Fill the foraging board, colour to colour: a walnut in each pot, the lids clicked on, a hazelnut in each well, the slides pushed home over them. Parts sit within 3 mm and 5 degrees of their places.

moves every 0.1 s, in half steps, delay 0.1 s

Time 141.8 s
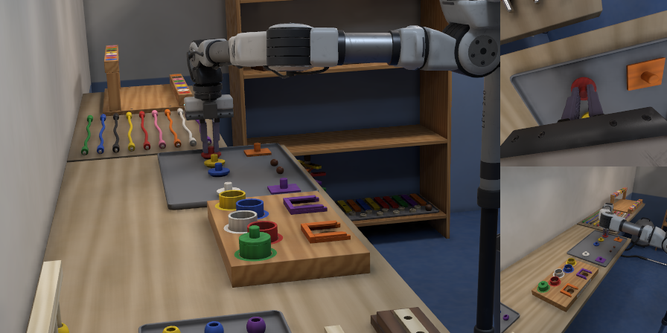C514 R477607737500600501599500515015e522538658

R507444456
R512450423
R517466400e523482408
R519482391e528490405
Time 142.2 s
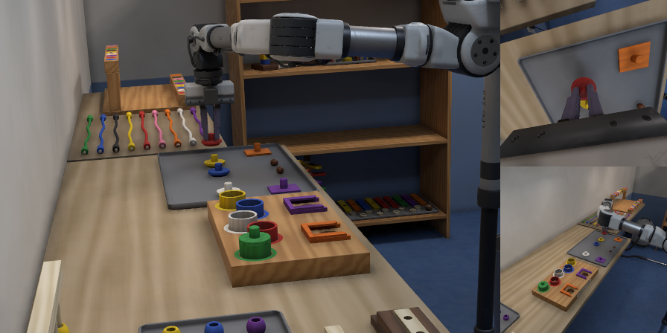C514 R478597725499600501599501515015e525532644

R519492388e535496403
R519494388
R519494391499500499500
R517494390
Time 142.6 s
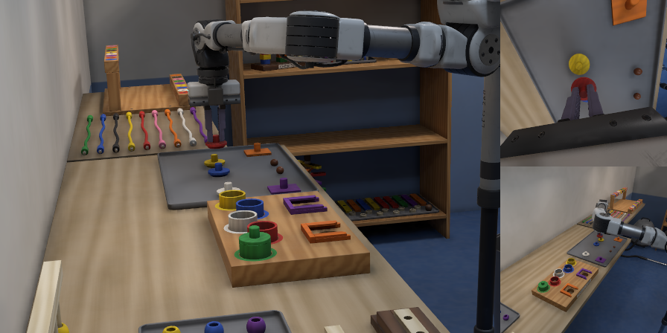C514 R482594702499600501599501515015e534531623

R517494390
R519494388
R520494390
R519494391
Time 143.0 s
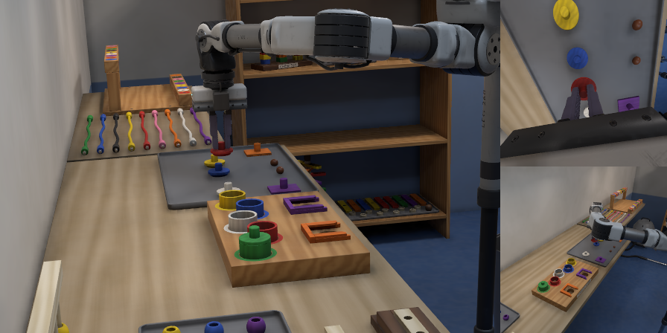C514 R486593678499600500599501515015e547530607

R517494390500500497500
R517494390
R517494390
R517492390
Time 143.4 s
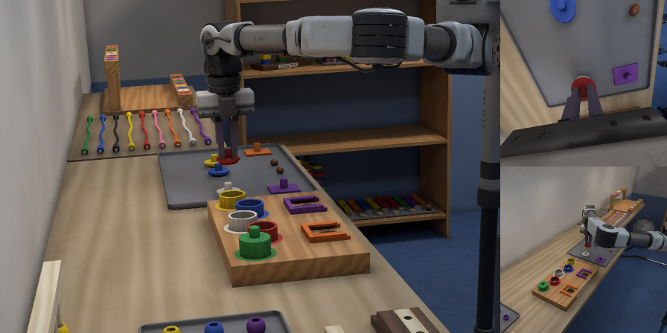C514 R490592655500600501599500515015e561529595

R519492388
R519494388
R519496391
R519498391
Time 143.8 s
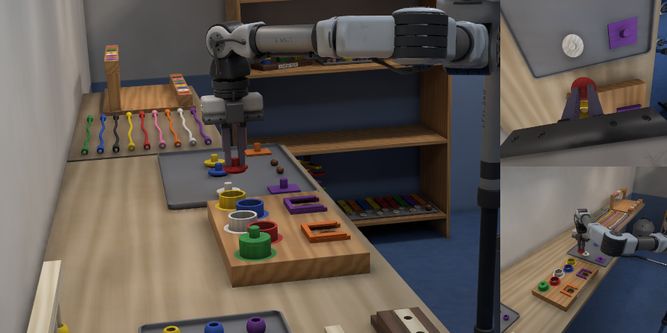C514 R494590631500600501599500515015e575530587

R517498390
R519500388
R519500388
R517500390
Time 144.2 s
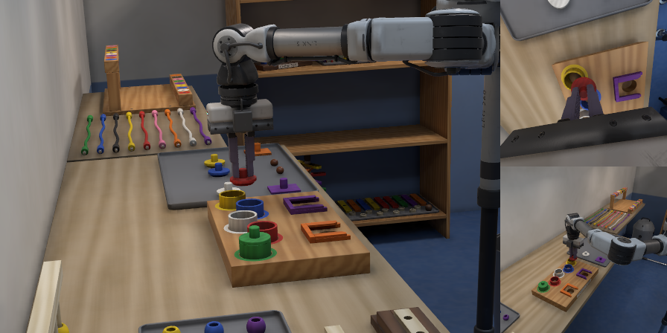C514 R497590608500600501599500515015e586531583

R517500390
R519500391
R519500394
R517500400
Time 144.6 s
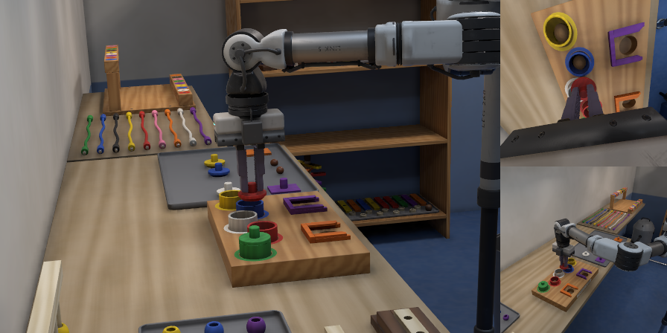C514 R501590584500600501599500515015e593532581

R513500418
R510500440
R507498468
hold
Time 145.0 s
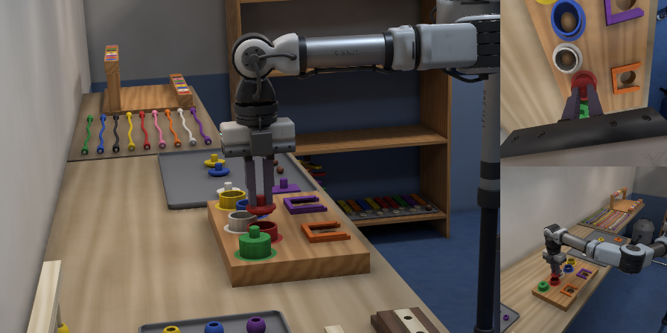C514 R504590568500600501599500515015e594533580

R500500500
hold
R499502499
R497514500
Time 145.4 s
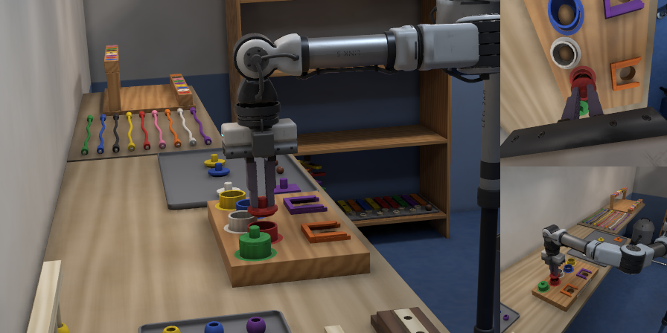C514 R504590568500600500599500515015e594533580

R497528503500502500500
R497532503
R499526501
R500522500e501518499
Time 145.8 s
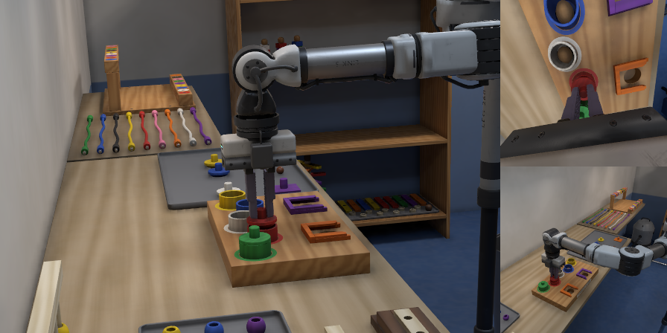C514 R503596568500600500599500514015e593535580

R501520499
R501524499
R501530499
R500530500
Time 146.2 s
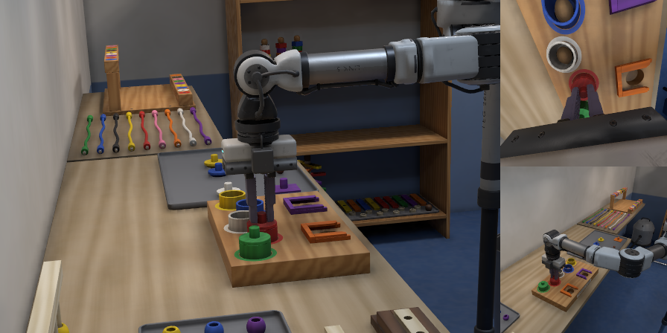C514 R503597568499600500599501514015e594537580

R499524499
R499514499
R500504497
hold
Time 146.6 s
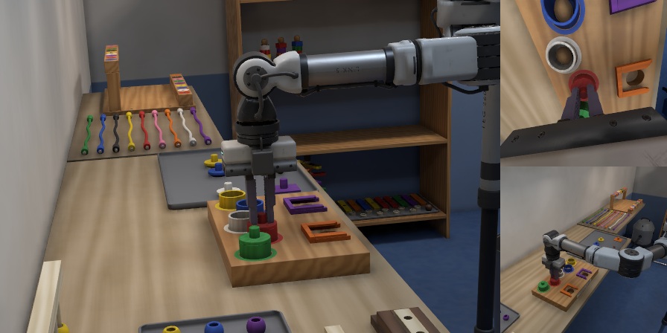C514 R503597568500600500599500514015e593537580

R500502500
hold
hold
R500502497500500500519
hold
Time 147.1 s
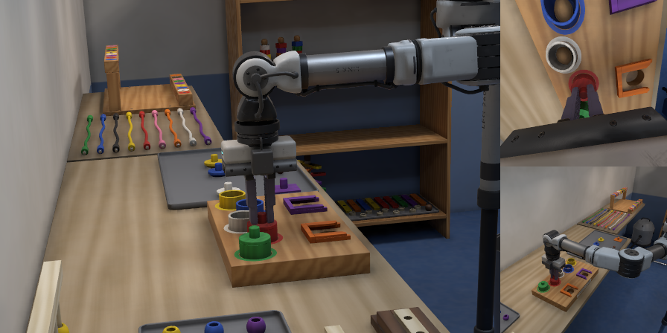C514 R503597568500600500599500514015e594537580

hold
R500502500
hold
hold
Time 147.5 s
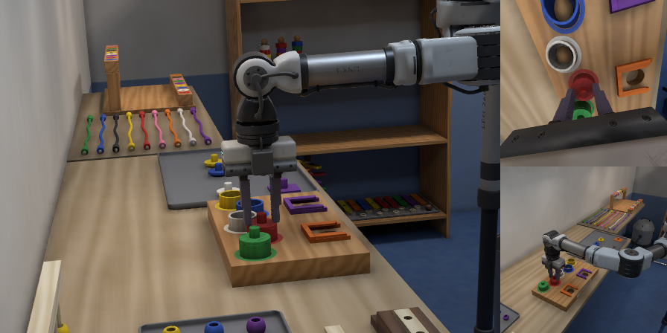C514 R503597568499600500599501514034e594537580

R500498500
R500478500
R499454504
R495442530
R488448562
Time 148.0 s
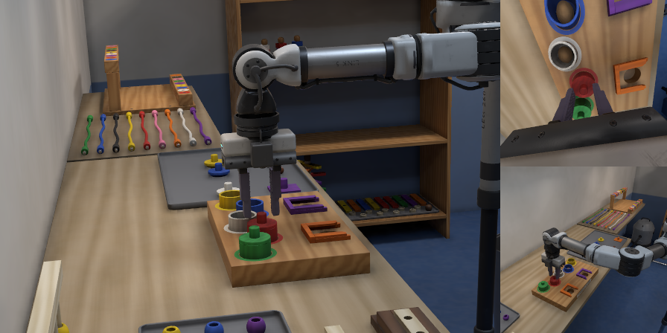C514 R503591569499600500599501514034e593533581

R484472585
R482494599
R482506605
R482510605
